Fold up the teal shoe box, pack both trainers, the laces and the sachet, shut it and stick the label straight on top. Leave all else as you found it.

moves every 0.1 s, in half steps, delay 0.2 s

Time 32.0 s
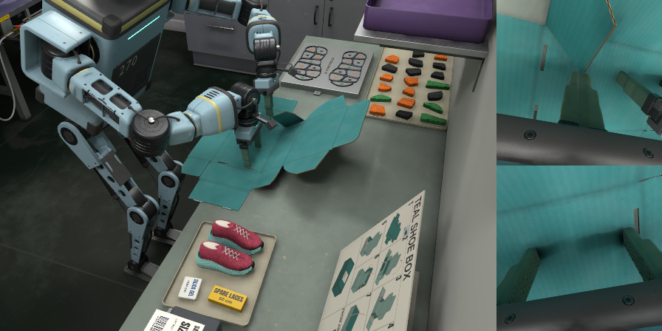C541 R499736536510599496465500406091e433677491 L509720572505596472465476410000e502669664

L402524528518500495500e499512481
L405524526518500497500e497516474
L402522528518500497500e496518470
L404524530511500497500e493524473
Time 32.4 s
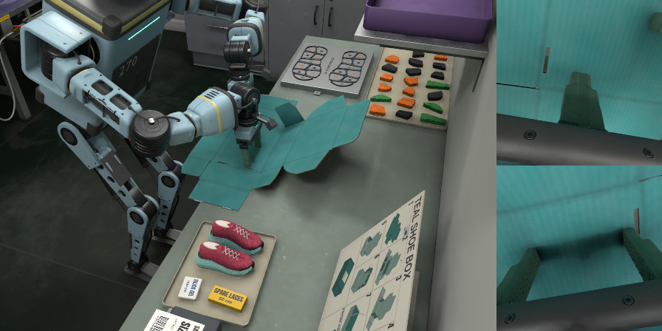C541 R499736536510599496465500406091e433677491 L488725578509599486464490407000e502671661

L404526530e490532483
L411532528502500501500e487538486
L422540525503500497500e484542483
L447556518503500490500e481544480
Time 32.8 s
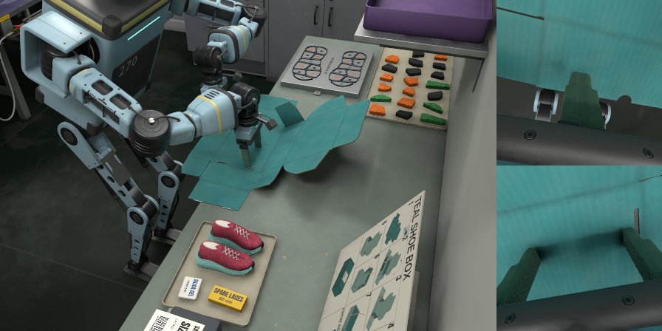C541 R499736536510599496465500406091e433677491 L466731585511599491464495407000e500678657

L477576508501500484500e478546481
L507572498498500477500e482536484
L531548488493502473500e490520491
L533500487492500479500e502498494
